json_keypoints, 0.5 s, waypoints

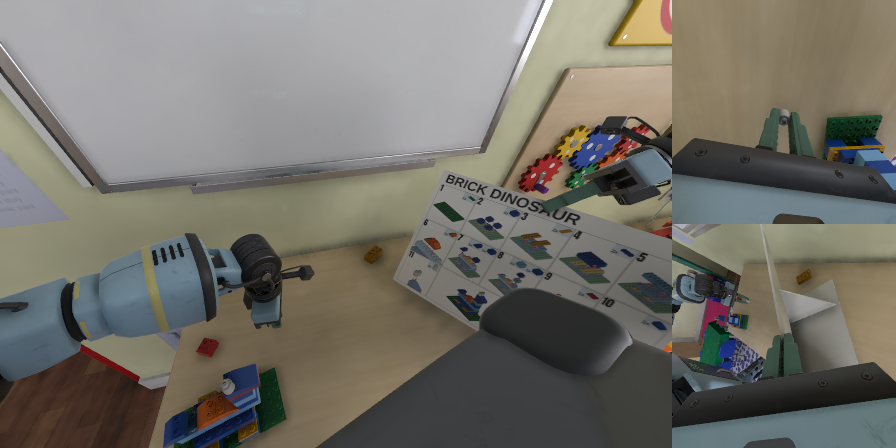R 288 -553 320, 43 59 -68, 32 -81 -49, 3. L 468 -39 58, 0 -1 -100, -94 34 0, 14. Base. Camera 178 -40 565, 67 -36 -65, -47 -88 0
{"right": {"points": [236.9, -624.1, 402.2, 284.8, -544.0, 325.9, 292.2, -562.4, 314.6]}, "left": {"points": [468.0, -38.5, 177.7, 451.6, -33.2, 57.7, 483.9, -45.0, 57.7]}, "base": [0.0, 0.0, 0.000]}

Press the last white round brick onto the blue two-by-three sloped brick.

{"right": {"points": [236.7, -624.7, 402.2, 284.9, -545.3, 325.5, 291.4, -561.4, 315.5]}, "left": {"points": [418.9, 4.8, 268.6, 411.3, 12.7, 148.7, 423.4, -3.8, 148.6]}, "base": [-0.1, -0.1, 0.000]}
